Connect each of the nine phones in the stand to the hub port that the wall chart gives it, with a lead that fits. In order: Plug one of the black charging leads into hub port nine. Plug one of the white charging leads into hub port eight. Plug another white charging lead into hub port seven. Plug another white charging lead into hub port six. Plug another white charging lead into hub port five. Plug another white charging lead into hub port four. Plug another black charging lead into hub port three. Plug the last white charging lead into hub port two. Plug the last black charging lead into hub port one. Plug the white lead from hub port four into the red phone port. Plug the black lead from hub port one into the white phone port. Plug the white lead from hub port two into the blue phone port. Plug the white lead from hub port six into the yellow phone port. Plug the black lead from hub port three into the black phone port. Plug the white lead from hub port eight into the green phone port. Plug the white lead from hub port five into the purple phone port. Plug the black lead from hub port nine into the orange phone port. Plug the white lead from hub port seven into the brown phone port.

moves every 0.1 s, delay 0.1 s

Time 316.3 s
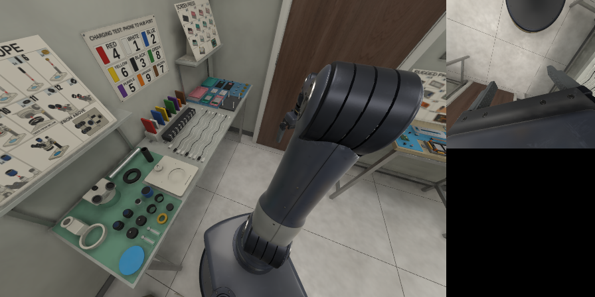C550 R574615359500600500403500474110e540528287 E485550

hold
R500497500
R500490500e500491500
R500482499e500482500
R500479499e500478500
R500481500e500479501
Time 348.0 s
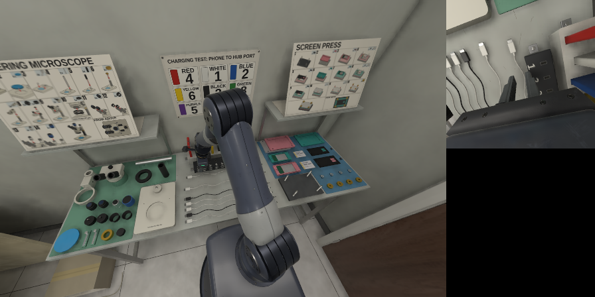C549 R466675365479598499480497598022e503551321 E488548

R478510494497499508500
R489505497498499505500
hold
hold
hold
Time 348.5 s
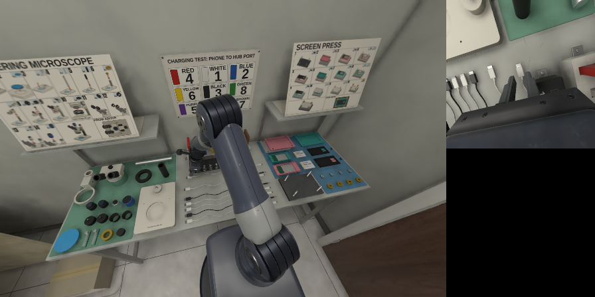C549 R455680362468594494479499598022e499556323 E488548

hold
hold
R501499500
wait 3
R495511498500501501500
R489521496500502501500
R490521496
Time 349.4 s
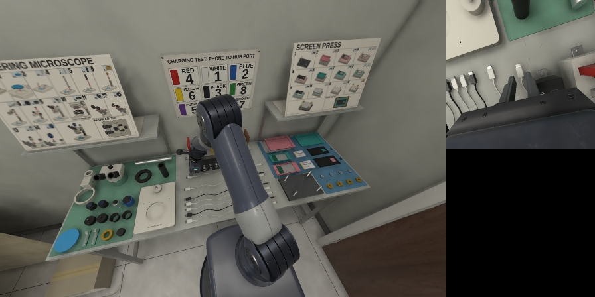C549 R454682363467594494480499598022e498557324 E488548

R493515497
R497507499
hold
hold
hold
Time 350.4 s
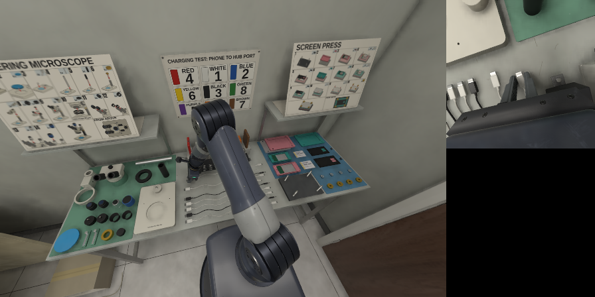C549 R452689356462592493481499598017e495560326 E488548

R503498494495500522500
R503498496496500524500
R502498496496500525500
R502498497495500525500
R503497497496500524500
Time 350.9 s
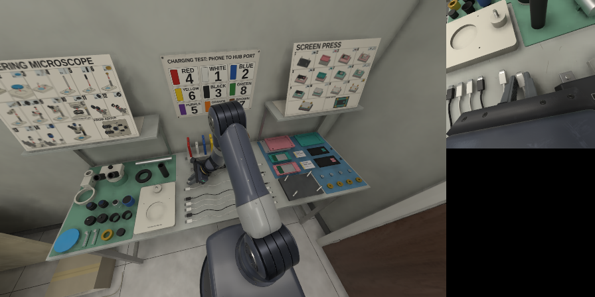C549 R453688353428568486481500598018e504567335 E488548

R503497497496500522500
R503499497497500519500
R502501497498500511500
R501503498499500504500
hold
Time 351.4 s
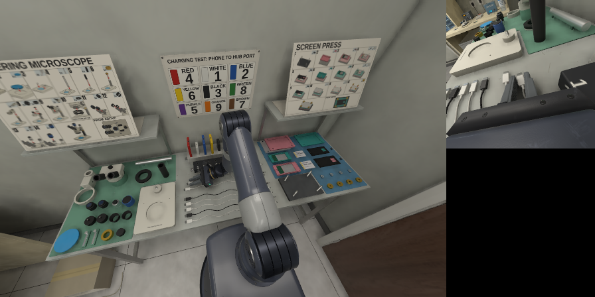C549 R454688352410541483481499598018e511581346 E488548

hold
hold
R500501499500500499491
R500500499500500499491
R500500499501499499483
hold
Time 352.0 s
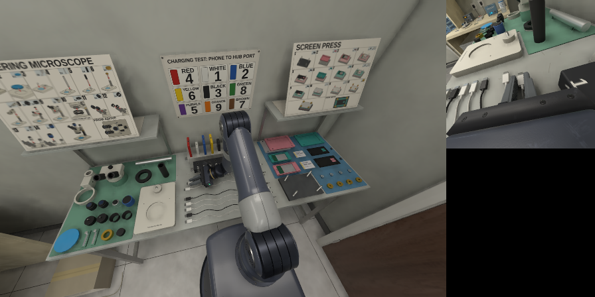C549 R454688352410540483482499598016e511582346 E488548

R501500499500500499500
hold
hold
hold
R503493500501500498500
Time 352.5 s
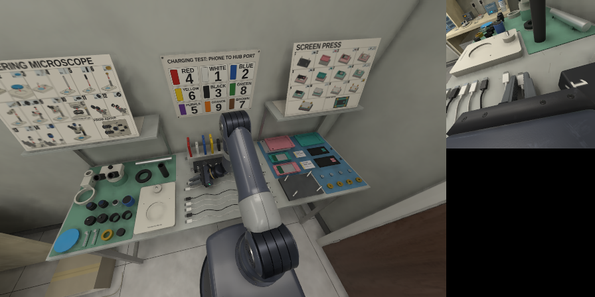C549 R454688352410541483481499598015e511581346 E488548

R507483501501500496500
R516470503503501489500
R522463506505501481500
R521463517506501476500
R517470529507501474500
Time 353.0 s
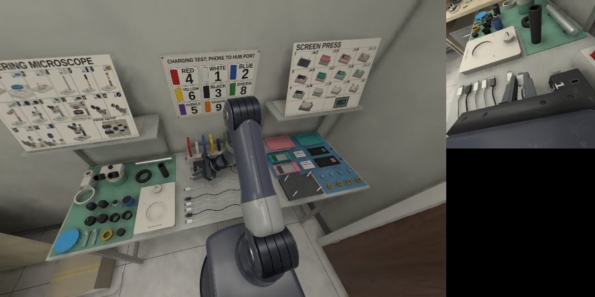C549 R461674355421560487482497598015e514563337 E488548

R516475538507501473500
R518480541508502473500
R529490534508502473500
R542497526508502473500
R549502520508502473500
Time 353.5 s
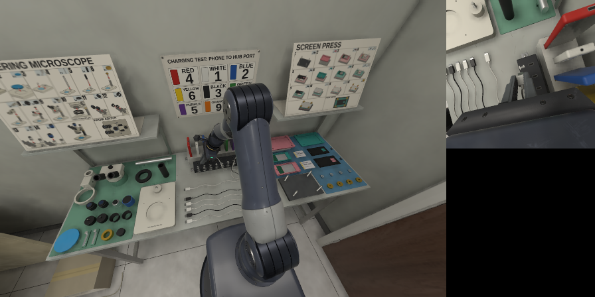C549 R474665373459591500483493598015e515548321 E488548

R552504519508502473500
R554505518508502472500
R554505517508502472500
R550508517508501473500
R546511517507501473500
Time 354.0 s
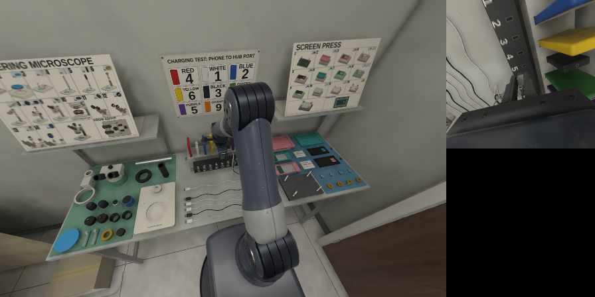C549 R502667383508599515481487597015e515547320 E488548

R534512514506502477500
R521511511505501484500
R510507505503500491500
R503502501
hold
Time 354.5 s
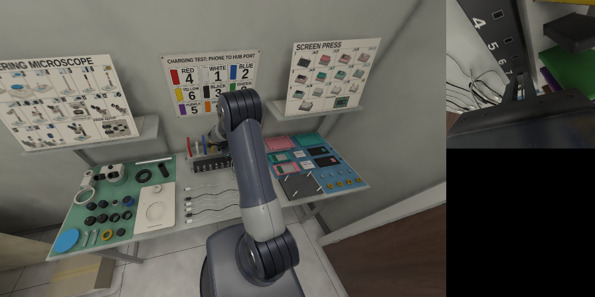C549 R515672389537590522479485597015e511553326 E488548

hold
hold
R501504500
R501508500499501500500
R501507500
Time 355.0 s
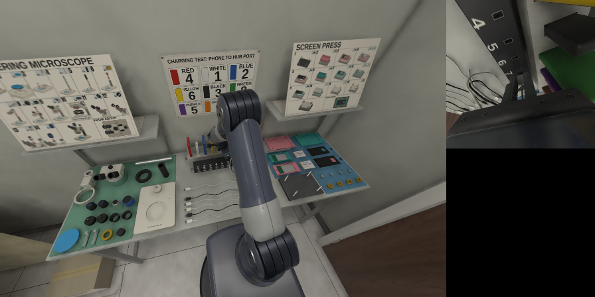C549 R515673390537590522479485597015e510554327 E488548

R501506500500500500500
R500508499
R500511499
R501510499
R501508498
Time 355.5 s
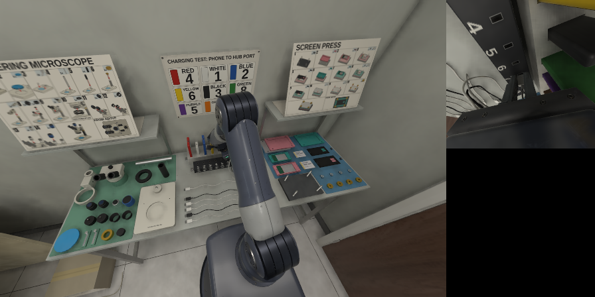C549 R515677390538590522479485597015e509557330 E488548

R501504498
R501500498
hold
R501499498
hold
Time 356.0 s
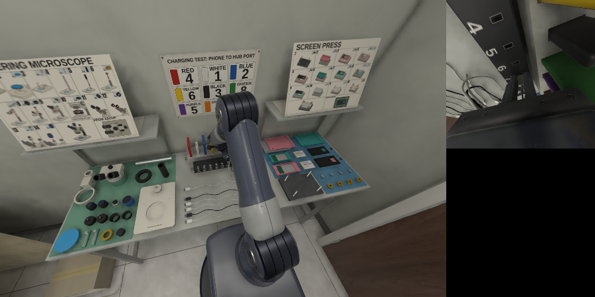C549 R515677390537590522479485597015e510556329 E488548

hold
R501499498500500500510
R501499498500500500503
R503493499
R507482500
R509480498
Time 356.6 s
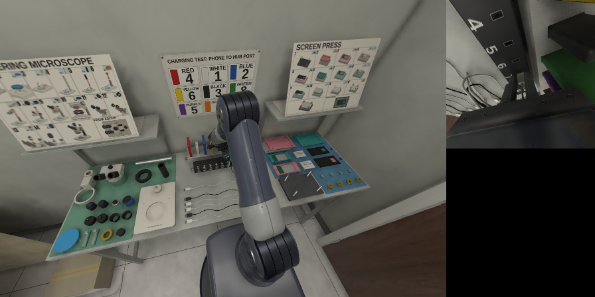C549 R516675390537590522479485597018e510556329 E488548

R508487494
R506498494
R503505497
R501508500
R500509502
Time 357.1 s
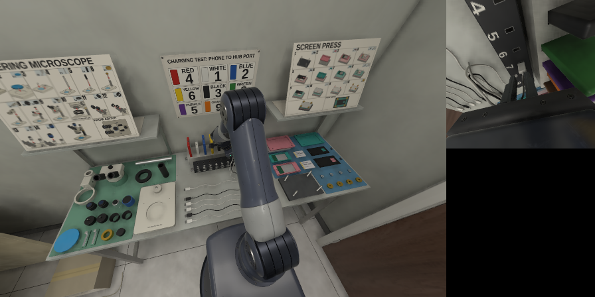C549 R518672388537590522479485597018e513552326 E488548

R501508503
R501508503
R502507501
hold
hold
R502500500
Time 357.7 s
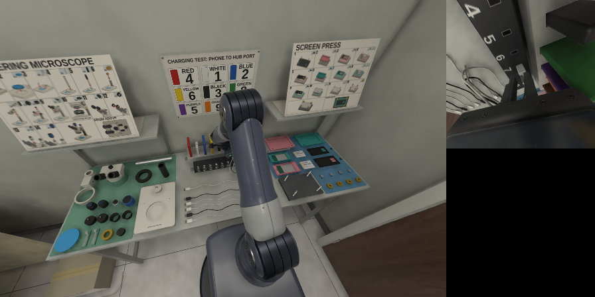C549 R518673390537590522479485597018e512554328 E488548

R500494499499501501500
R490490496498501506500
R480489492497500512500
R480490485497499514500
R483491477496499515500
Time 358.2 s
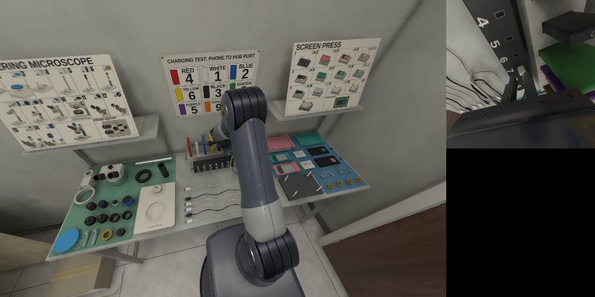C549 R514670388529594519481486597018e513551324 E488548

R479496465494498519500
R472501455492497524500
R470506453492497526500
R469510452492498526500
R469511452492498526500
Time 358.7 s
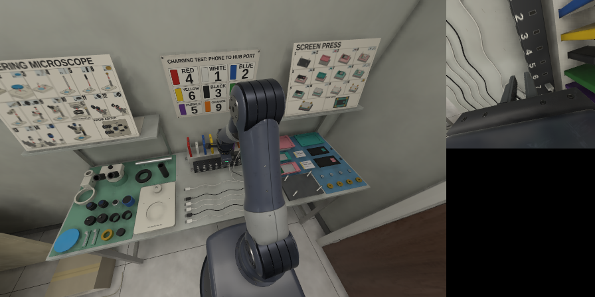C549 R500669369491599509481490598018e518543316 E488548

R469511452492497527500
R469512452492497527500
R469512452492497527500
R470512453492497527500
R469512454492497527500
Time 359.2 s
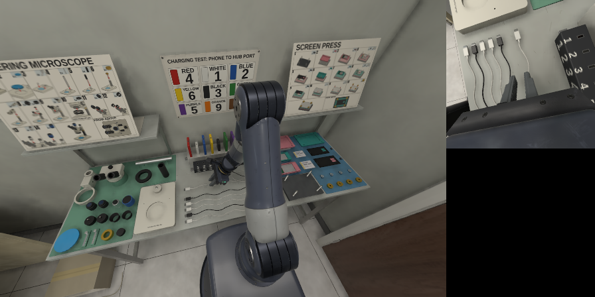C549 R483676342445583493480495598018e520547322 E488548

R468514462492498527500
R469515471492498526500
R474514482493498522500
R481510490495498516500
R490505495
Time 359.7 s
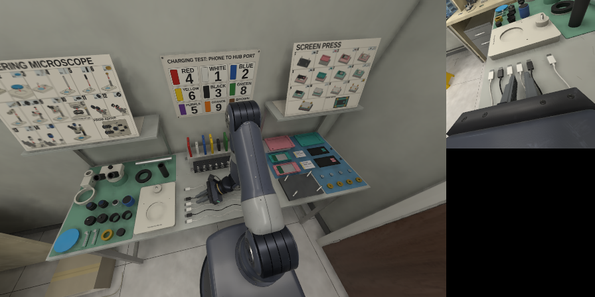C549 R466684325414548481477499597018e515571342 E488548

R498502498499500503500
hold
hold
R495502498501503500500
R490505498501505500500
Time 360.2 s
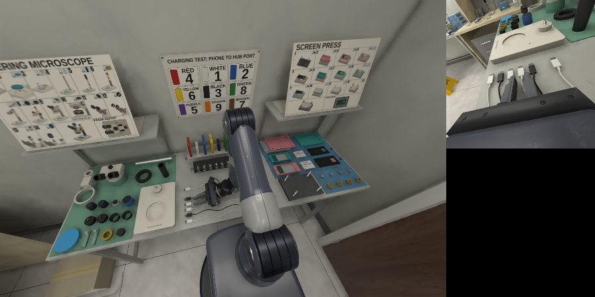C549 R464685324411541479477500597018e514578345 E488548

R488504497
R488502497500501500500
R488501497500501500500
R490501497
R494502498
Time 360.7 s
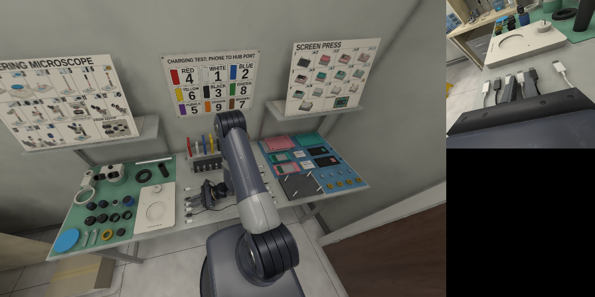C549 R457687323410541484481499598018e506580344 E488548

R498503499
hold
hold
R501501500500500500482
R501500500
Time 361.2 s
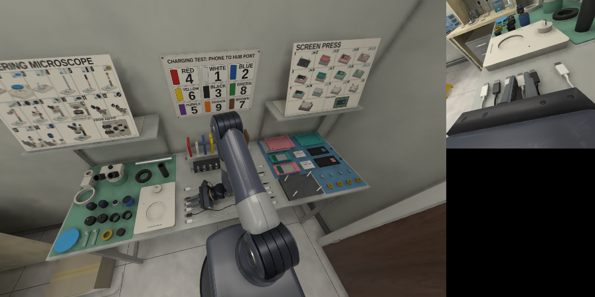C549 R455688322410541484482499598018e504581344 E488548

R501500500501500499500
hold
hold
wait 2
R503493500500500499500
R507484501501500497500
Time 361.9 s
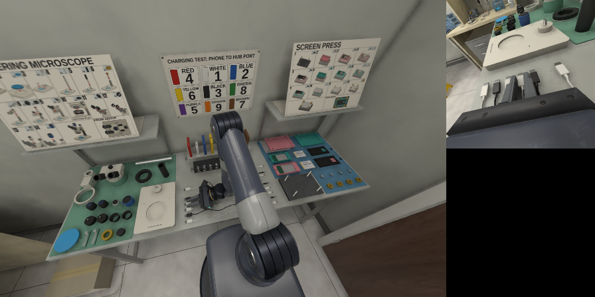C549 R455688322410541484482499598015e504580344 E488548

R515472503503501490500
R521464507504501484500
R522467517505501479500
R520476530506501477500
R516484543507501476500
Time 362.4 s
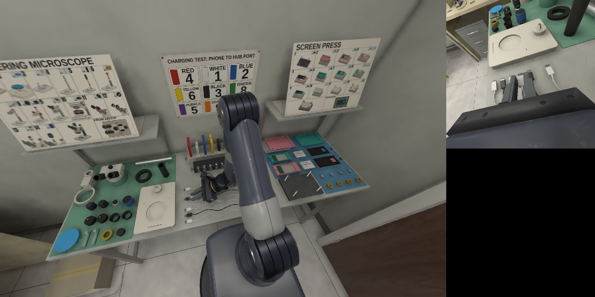C549 R463674326422561488483497598015e511554328 E488548

R513490551507501476500
R512492554507502477500
R512492556507502476500
R512492554507501476500
R513493553507501476500
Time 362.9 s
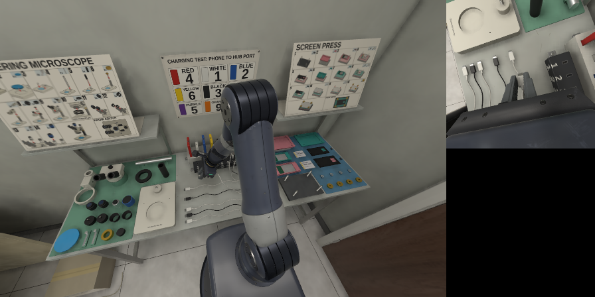C549 R471667353456590499483493598015e513542314 E488548

R521496548507502476500
R530499541507502476500
R541503531507502475500
R549507523507502475500
R550510520507501475500
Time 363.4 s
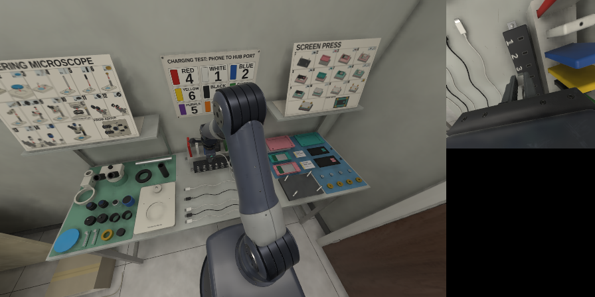C549 R485666377499599512482488598015e509546317 E488548

R546513519507501476500
R533513516506501481500
R521511511504501486500
R511507506502500492500
hold
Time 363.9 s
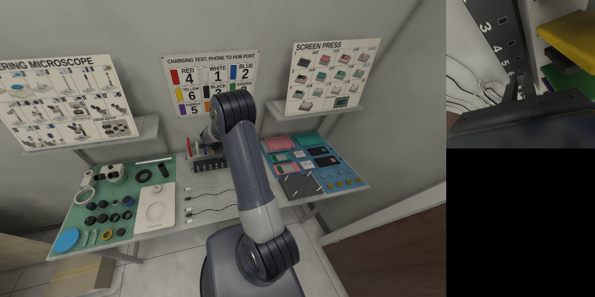C549 R505671387535591522479485597015e506553324 E488548

R501500498500500499500
hold
R501500499
hold
R501502500
R501507501499501500500
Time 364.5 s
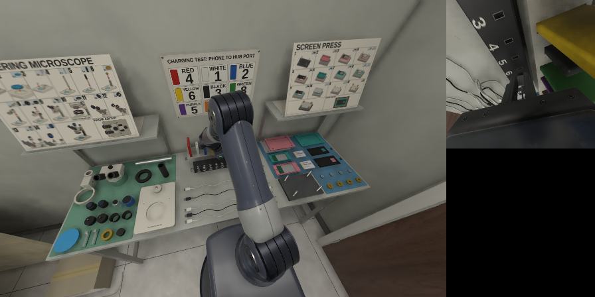C549 R506672387538590523478485596015e505554325 E488548

R502509502
R501507501
R501507499
R501510499
R501510499
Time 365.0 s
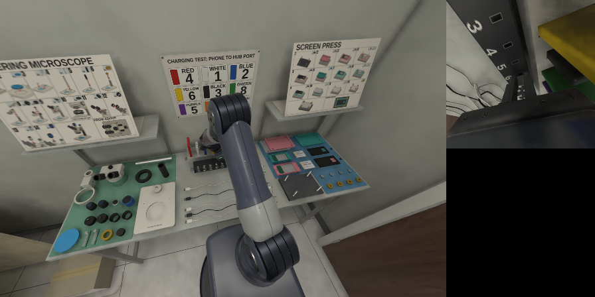C549 R506676388538590522479485597015e505557328 E488548

R501509499
R501506499
R502502499
R502500499
hold
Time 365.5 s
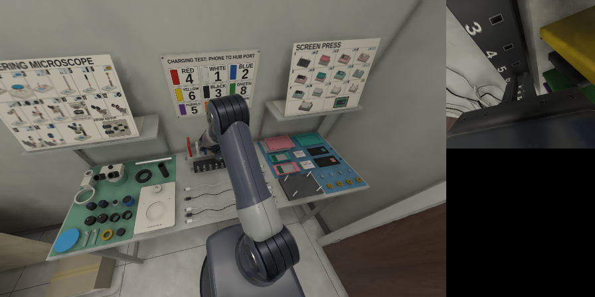C549 R506677388539590522479485597015e504558328 E488548

hold
R501500499500500500510
R501500499500500500503
R502497499
R506485499
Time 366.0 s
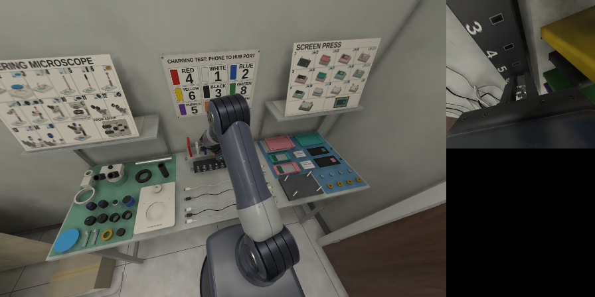C549 R506677388538590522479485597018e504558328 E488548

R509476498
R509482495
R507494493
R503503496
R501508499
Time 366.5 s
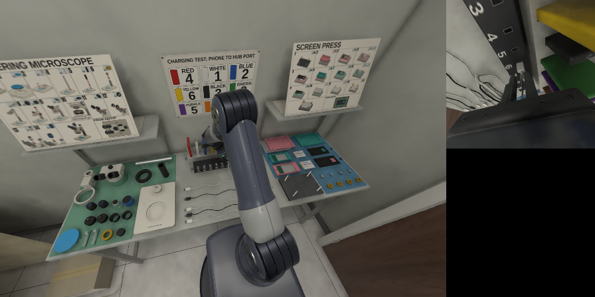C549 R509670387538590522479485597018e508552324 E488548

R501509502
R501508503
R501508503
R502507502
R502507502
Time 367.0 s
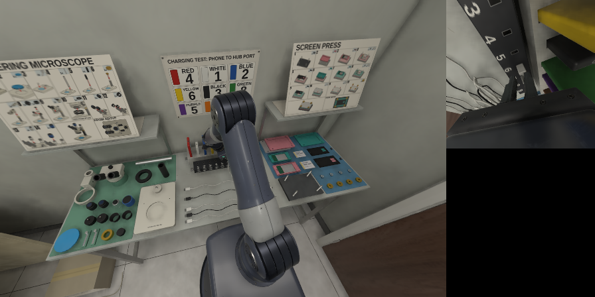C549 R509673388538590522479485597018e507554327 E488548

hold
hold
hold
R502500500499500500505
R500494499499500501500
